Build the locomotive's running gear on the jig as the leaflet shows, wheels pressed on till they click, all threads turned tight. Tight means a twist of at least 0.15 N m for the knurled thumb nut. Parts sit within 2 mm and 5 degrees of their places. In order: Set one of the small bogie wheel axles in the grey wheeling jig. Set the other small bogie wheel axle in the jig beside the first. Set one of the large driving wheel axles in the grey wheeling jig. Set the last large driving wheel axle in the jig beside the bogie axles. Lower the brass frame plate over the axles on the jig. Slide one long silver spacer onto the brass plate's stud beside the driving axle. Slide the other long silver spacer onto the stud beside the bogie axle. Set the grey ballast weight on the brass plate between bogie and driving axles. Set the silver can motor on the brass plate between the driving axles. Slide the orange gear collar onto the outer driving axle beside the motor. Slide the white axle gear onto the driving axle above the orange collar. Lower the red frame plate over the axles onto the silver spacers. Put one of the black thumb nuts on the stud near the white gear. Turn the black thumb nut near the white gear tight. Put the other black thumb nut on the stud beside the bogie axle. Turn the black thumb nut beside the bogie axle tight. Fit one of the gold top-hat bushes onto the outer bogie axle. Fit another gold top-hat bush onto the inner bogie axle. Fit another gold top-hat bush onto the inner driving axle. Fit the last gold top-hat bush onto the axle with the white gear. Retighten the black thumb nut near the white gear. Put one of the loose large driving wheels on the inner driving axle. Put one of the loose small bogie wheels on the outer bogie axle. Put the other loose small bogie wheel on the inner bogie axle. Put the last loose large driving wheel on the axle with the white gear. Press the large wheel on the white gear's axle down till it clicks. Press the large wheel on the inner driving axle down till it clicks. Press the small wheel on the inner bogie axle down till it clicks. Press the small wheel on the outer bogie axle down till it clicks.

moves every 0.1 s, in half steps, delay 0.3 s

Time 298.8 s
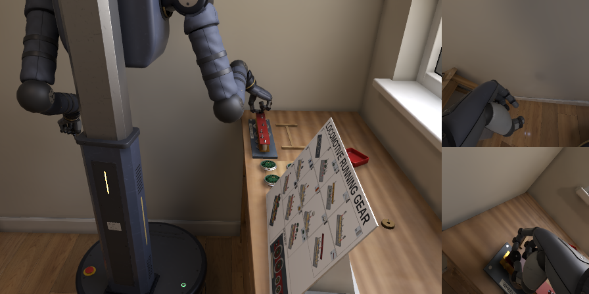C529 R545649596499600500597501523006t510533607i526563608m506545570r490541562l479540556e511606509 L356675584500600500560500420010t515471624i515436626m506456574r490460566l478461559e375592492

Rt504498499i499499499
Rt502497500i499501500
Rt501496500i499504500
Rt499497500i501503500
Rt494499500i506502500
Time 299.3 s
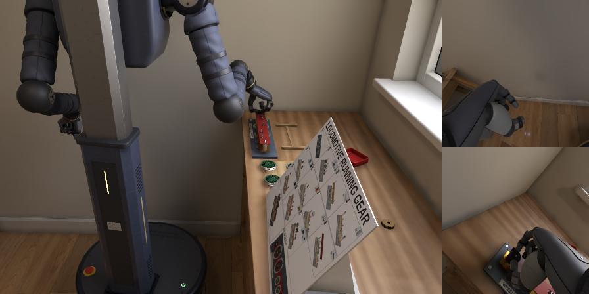C529 R545649596500600500597500523009t518530606i518565608m506545570r490541562l479540556e511606509 L356675584500600500560500420010t515471624i515436626m506456574r490460566l478461559e375592492

Rt488501500i511498500
Rt486503500i512495500
Rt491504499i507495499
Rt498506499i501494498
Rt504509499i496492498
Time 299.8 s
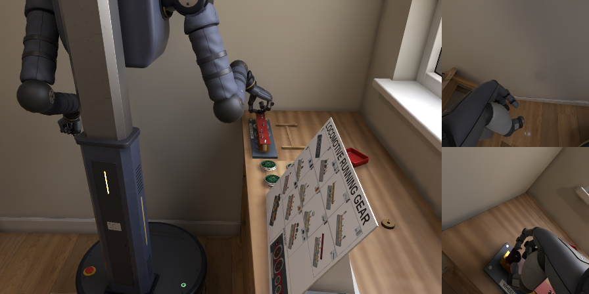C529 R545649596499600500597501523014t512527606i524568608m506545570r490541562l479540556e511606509 L356675584500600500560500420010t515471624i515436626m506456574r490460566l478461559e375592492

Rt506509498i495491497
Rt506505499i496494498
Rt507505498
Rt507504498i495495497
Rt508504498i495495497
